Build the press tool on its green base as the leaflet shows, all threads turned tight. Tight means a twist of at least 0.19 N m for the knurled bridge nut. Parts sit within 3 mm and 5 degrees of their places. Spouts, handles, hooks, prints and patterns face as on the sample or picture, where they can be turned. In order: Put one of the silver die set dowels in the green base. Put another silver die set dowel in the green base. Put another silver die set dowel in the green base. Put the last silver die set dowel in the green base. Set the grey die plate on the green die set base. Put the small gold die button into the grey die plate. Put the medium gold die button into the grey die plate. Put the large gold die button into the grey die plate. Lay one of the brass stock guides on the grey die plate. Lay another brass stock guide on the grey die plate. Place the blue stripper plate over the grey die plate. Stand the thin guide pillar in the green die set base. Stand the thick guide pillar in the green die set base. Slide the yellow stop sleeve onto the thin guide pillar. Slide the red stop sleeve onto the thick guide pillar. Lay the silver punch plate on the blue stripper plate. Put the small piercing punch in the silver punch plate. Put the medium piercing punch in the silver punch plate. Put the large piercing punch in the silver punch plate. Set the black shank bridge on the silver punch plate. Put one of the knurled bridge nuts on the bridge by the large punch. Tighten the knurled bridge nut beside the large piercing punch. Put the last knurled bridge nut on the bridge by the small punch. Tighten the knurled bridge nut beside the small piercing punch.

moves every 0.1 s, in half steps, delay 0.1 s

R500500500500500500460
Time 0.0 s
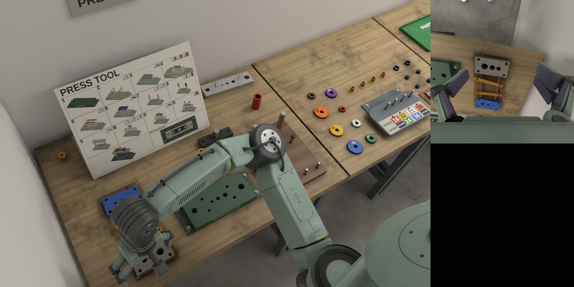C555 R474735325500600500424500435120e541694383

R511500509500498500460
R527502521500492500460
R550504536500486500460
R571504552500478500460
R582504561500470500460e592522541
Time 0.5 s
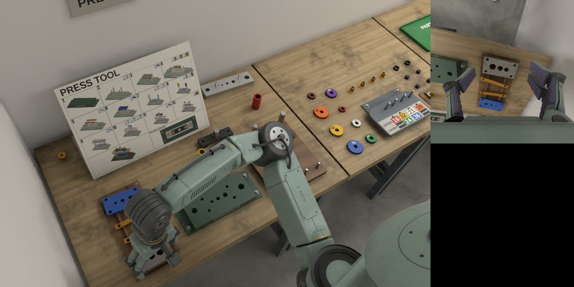C555 R482736331500600500429500429097e547696387

R587506565500464500460e611506533
R590506567501460498460e619506526
R590506567500458497460e619506516
R590506567500454497500e626502507
R591506568501450498500e628504498
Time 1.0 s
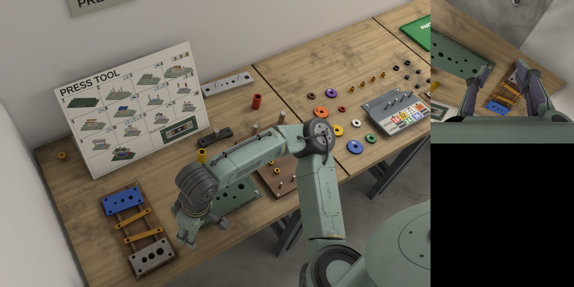C555 R503737346499600500454500411055e576700395

R590506567501450498500e628502485
R588506566500450497500e628500475
R590506567500450497500e625502466
R588506566501452498500e618498455
R588508566501454498500e618492442
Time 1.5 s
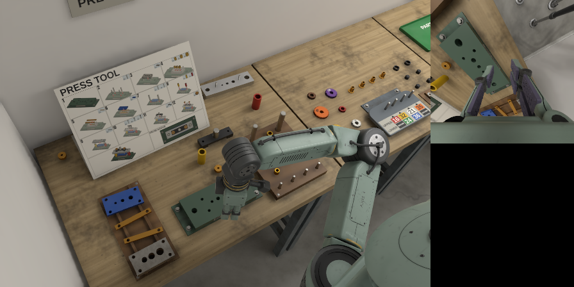C555 R529739366500600500502500400034e610701390

R590508567501454498500e608500439
R587510567500456500500e597502436
R587510567500460500500e586498432
R587514565501466498500e577494430
R583518562501470498500e565506439
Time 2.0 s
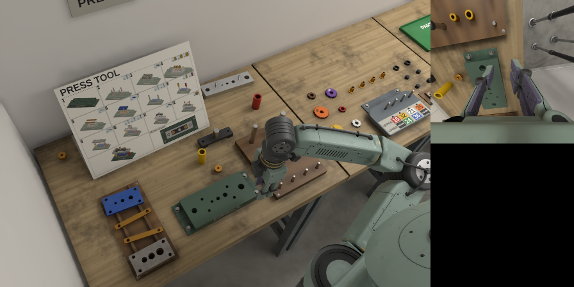C555 R552742383499600499540500408034e638701374

R568522553501478498500e546520460
R546524536501486498500e528514474
R524518518e513498483
R509508507
hold
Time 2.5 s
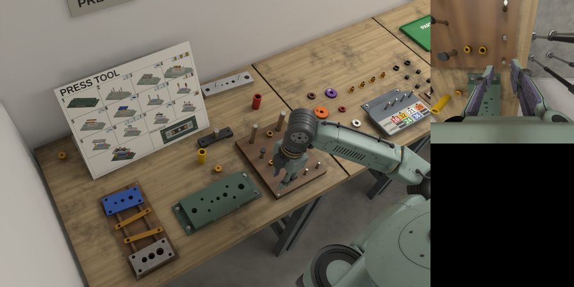C555 R566747393500600500552500415034e649704363

hold
R502512497500500500487
R505524496
R504536498
R501538498
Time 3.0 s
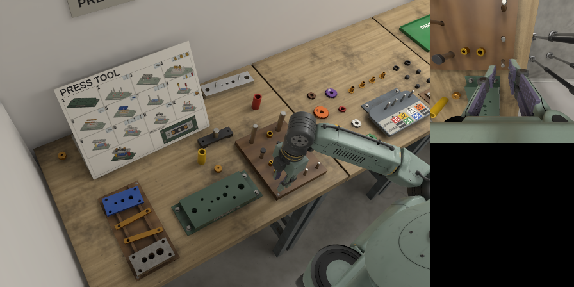C555 R567750393500600500552500415022e650705363

R500526497
hold
R500500500
hold
R500500500500500500479
R500500500
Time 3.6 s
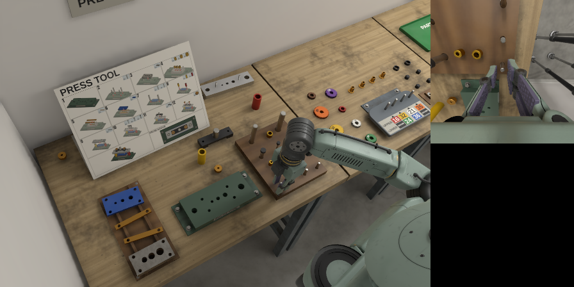C555 R567755392500600500552500415021e651708363

hold
hold
hold
hold
hold
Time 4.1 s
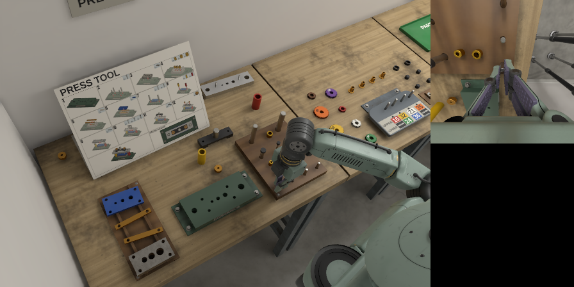C555 R567755392500600500552500415007e651708363

hold
hold
hold
R500480500e498484496
R497458500e495474496
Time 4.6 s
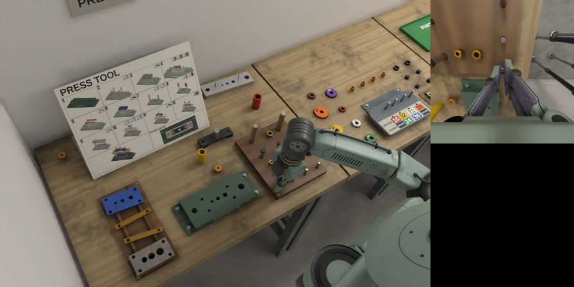C555 R567755392500600500552500415006e651708363

R487442497e486466505
R469440494e475462516
R437448487e450452535
R409460480e431452550
R394476476e417454555
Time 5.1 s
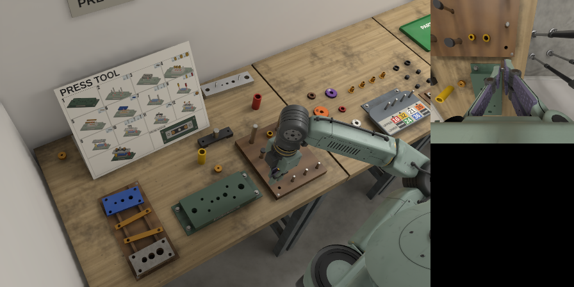C555 R557740391500600500552500415006e645699366

R390488475e411460553
R390496475e405484560
R389500477e399504566
R390508478e398500553
R392516477e396510549
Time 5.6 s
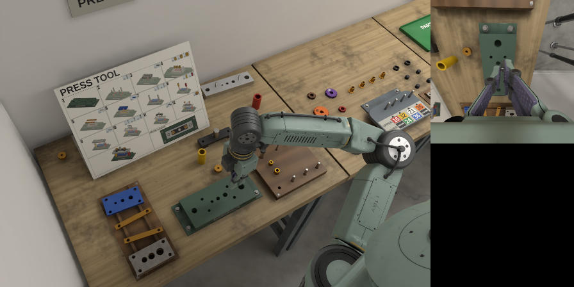C555 R531738385501600500552499415006e619691382

R400528478e403528546
R417540483
R449544491
R478538496
R496524499
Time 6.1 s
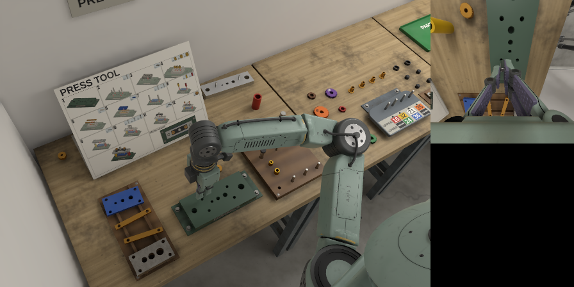C555 R507746380501600500552500415006e596695392

hold
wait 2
R502500501
R500500503
R499500504
R500502503
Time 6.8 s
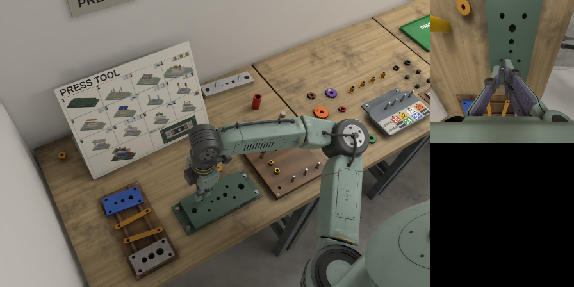C555 R507748380500600500552500415006e596697393

R500506500
R500510500
R500512500
R500512500
R500512500
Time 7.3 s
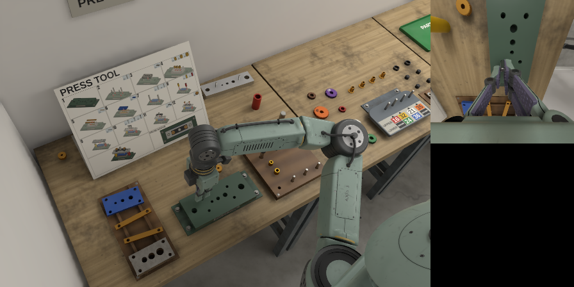C555 R507750380500600500552500415006e596698393

R500518500
R500520500
R500524500
R499502502
hold
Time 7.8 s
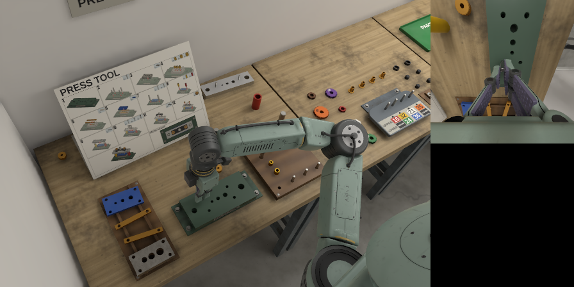C555 R507751380500600501552501415006e596698393

hold
R500498500
hold
hold
R500498500502500501510
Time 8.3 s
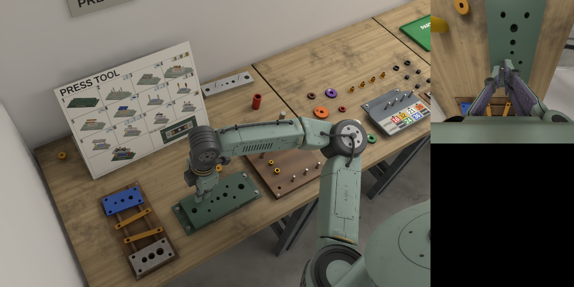C555 R507751380500600500552500415006e596699393

R500498500502500501507
R500500500500500500500
hold
hold
hold
R500492500
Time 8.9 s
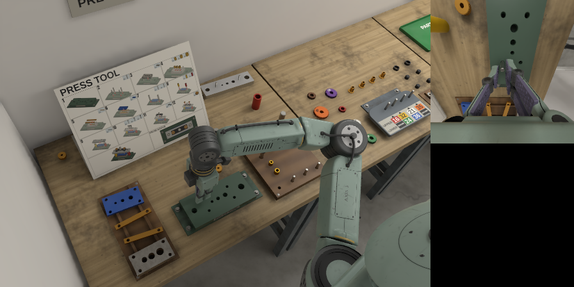C555 R507751380500600500552500415014e596699393

R500484500
R500480500
R500482500
hold
R500496500
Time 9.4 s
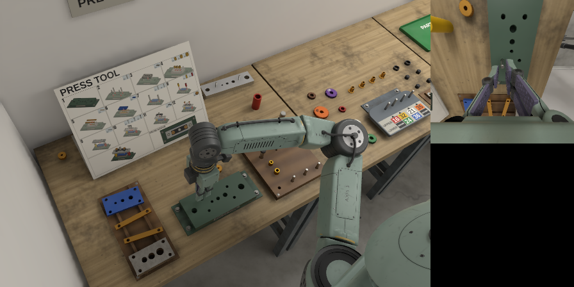C555 R507747380500600500552500415014e596698393

hold
hold
R500500500500500500486
hold
hold
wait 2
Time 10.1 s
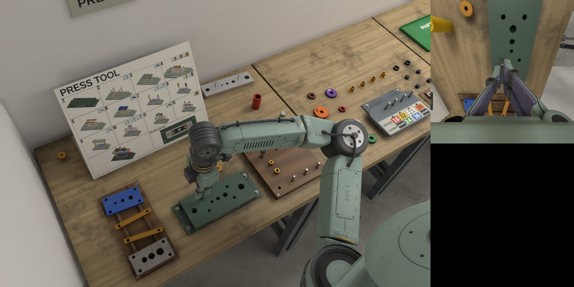C555 R507747380500600500552500415000e596697393

hold
hold
hold
R500502500
R500508500
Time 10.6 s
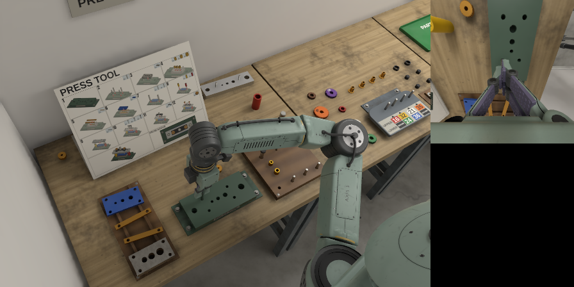C555 R507747380500600500552500415000e596697393

R500512500
R500512500
R500514500
R500520500e503500500
R500524500e502504501
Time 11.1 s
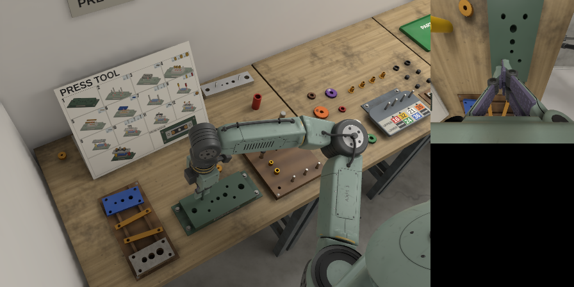C555 R507748380500600500552501415000e596698393

R502528501
R500534503
R500536503
R502540501
R502542501
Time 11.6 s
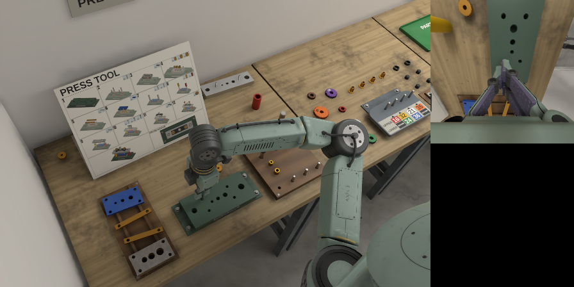C555 R507749380500600501552501415000e596698393

R502542501
R499504502498500499500
hold
hold
hold
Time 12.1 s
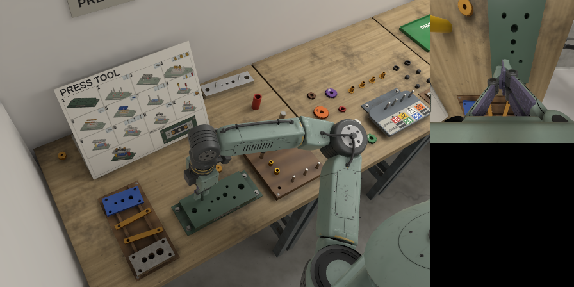C555 R507749381500600501552501415000e596699393

hold
hold
R503498500498500499516
R506490499
R519480505
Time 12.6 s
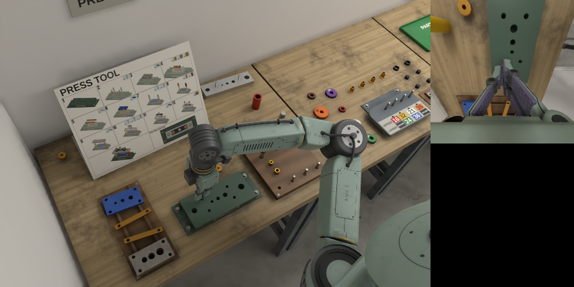C555 R507749380500600500552500415007e596699393

R539472512
R567474519e569496483
R587482522e588502475
R599488526500500500500e597512469
R600492527e597522466
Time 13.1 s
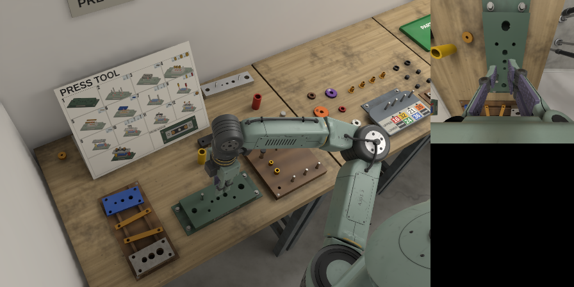C555 R523743384500600500552500415022e609698390

R599496526e589524463
R600498527e592504447
R600500527e590492436
R600500527e582504437
R600502527e578504432
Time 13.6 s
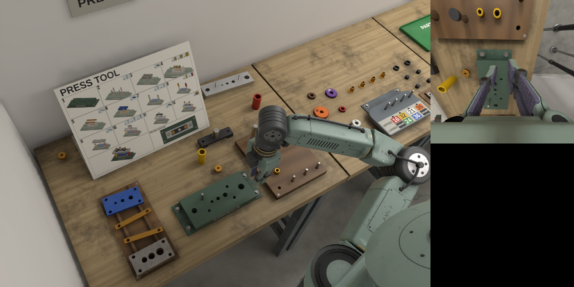C555 R549742392499600500552500415022e634701377

R599504526e569496427
R594508525e561506434
R588516523e552506436
R562522518e535492449
R540522511e520490465
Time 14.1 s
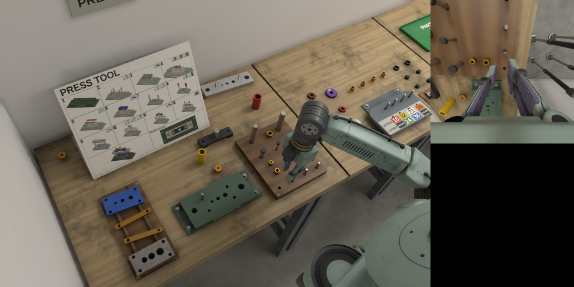C555 R574745398499600500552500415022e652703359

R519514505
R506508502
hold
hold
R498514499
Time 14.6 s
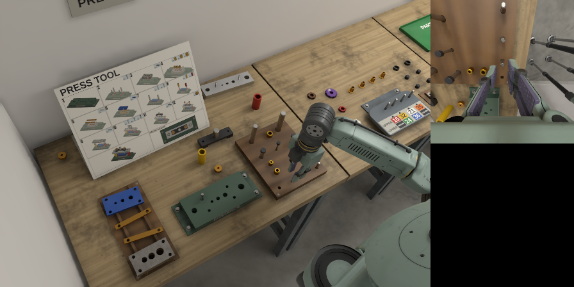C555 R578748399500600500552500415022e655702355

R498530499
R498534499
R500528500
R500516500
R500506500
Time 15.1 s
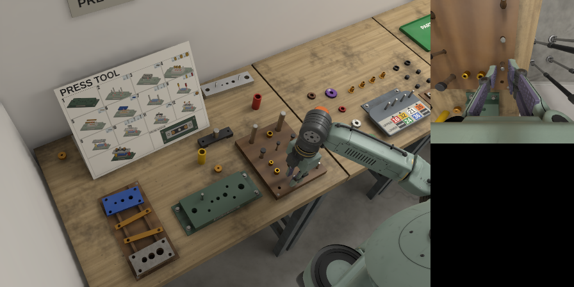C555 R577754399500600500552500415022e656705355

hold
hold
R500500500500500500478
hold
hold
hold
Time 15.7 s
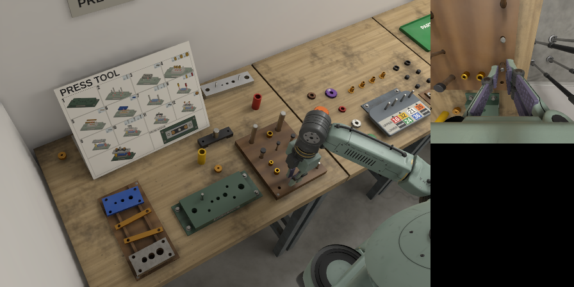C555 R577754399500600500552500415015e656706355

hold
hold
hold
hold
hold
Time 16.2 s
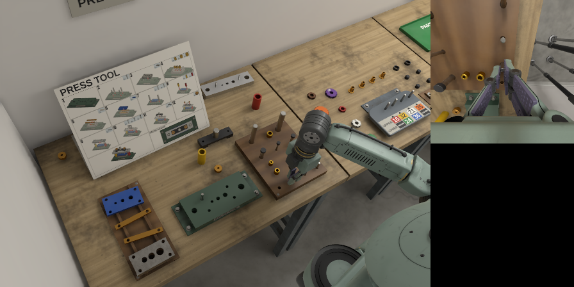C555 R577754399500600500552500415007e656706355

hold
R500480500e498484496
R498458499
R488442493
R471440488
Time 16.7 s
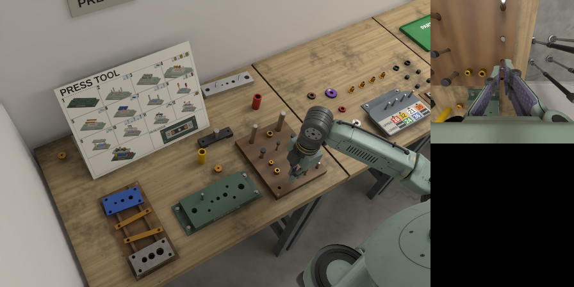C555 R577749399500600500552500415006e655703355

R443446479e466454524
R419458467e453448534
R405472459e443454544
R397482456e435478561
R399494457e432496568
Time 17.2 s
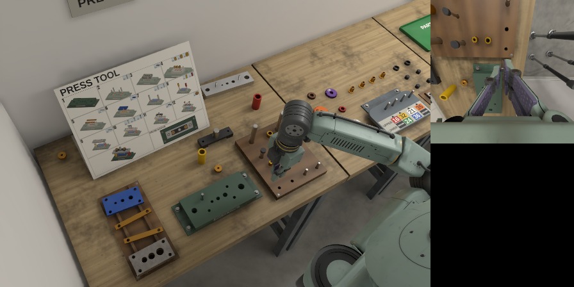C555 R558737391501600500552500415006e645692363

R396498455e420492567
R398502456e414502568
R396504455
R398510459e402506558
R402518460e400512554
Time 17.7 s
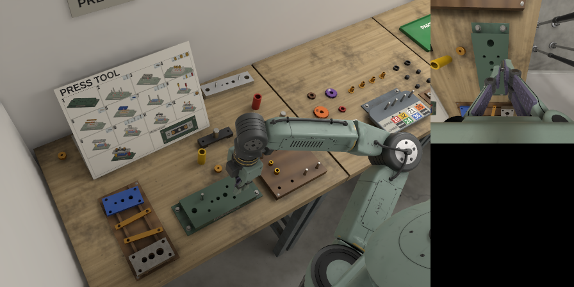C555 R533737380501600500552500415006e622690380

R410532463
R426544468e422522536
R455544480e448542531
R482536494e478542521
R497520500e498522509
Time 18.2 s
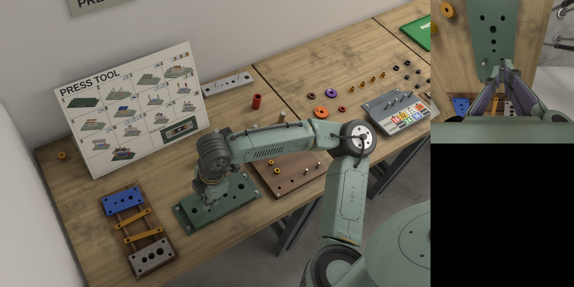C555 R512746371500600500552500415006e600695391

R500506500
hold
hold
R502502501
R503504500
R501506498
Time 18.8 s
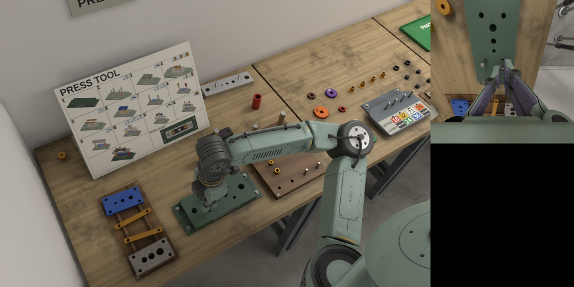C555 R512748371500600500552500415006e599698393

R500508500
R500510500
R500512500
R500512500
R500518500
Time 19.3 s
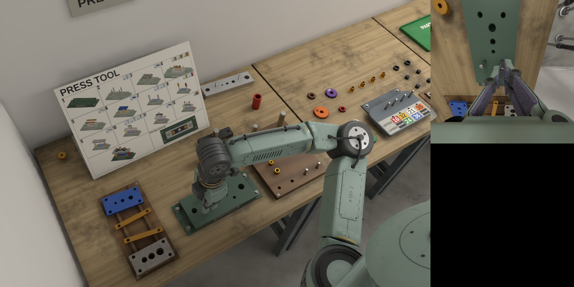C555 R512750371500600500552500415006e599699393

R500522500
R499498502
hold
hold
R500496500
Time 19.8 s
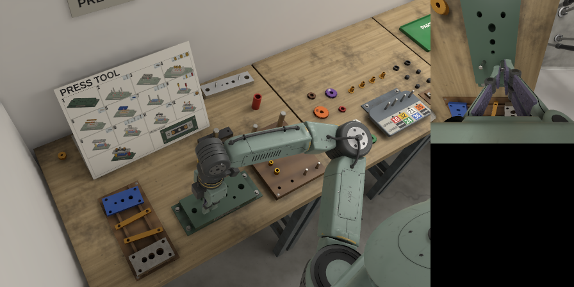C555 R512751371500600500552499415006e599700393

hold
hold
R500500500500500500500
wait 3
R500500500500500500510
R500500500500500500507
hold
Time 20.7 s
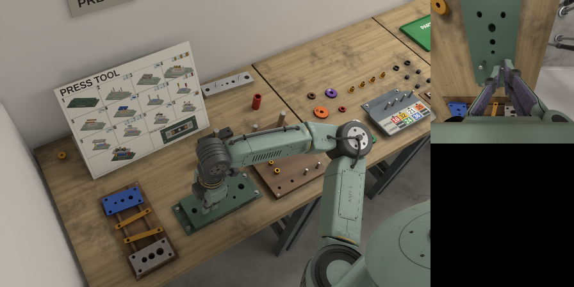C555 R512751371500600500552500415008e599700393

hold
hold
hold
R500488500
R500478500
R500476500
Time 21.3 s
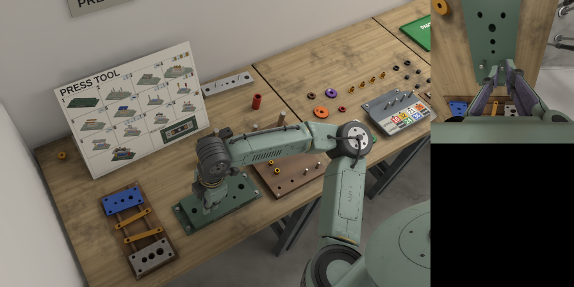C555 R512749371500600500552500415014e599699393

R500480500
R500488500
hold
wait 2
R500500500500500500486
hold
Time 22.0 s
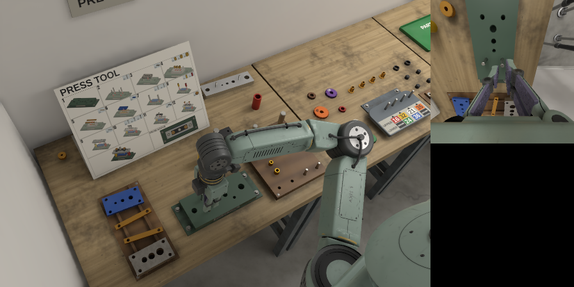C555 R512746371500600500552500415014e599698393

hold
hold
hold
hold
hold
